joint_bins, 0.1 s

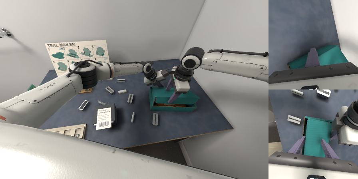R joints 94 32 -104 98 88 -76 -33, 484 -126 118, 8 1 -100, 98 17 8, 73. L joints 73 5 -96 52 103 -40 44, 596 -110 41, 19 -59 -78, 7 -79 61, 0. Torso joints 398. Base. Head 12 52. Camera 143 16 560, 60 13 -79, 21 -98 0

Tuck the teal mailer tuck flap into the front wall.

131 128 124 129 130 130 129 144 130 129 128 130 128 127 129 0 124 128 128 128 128 128
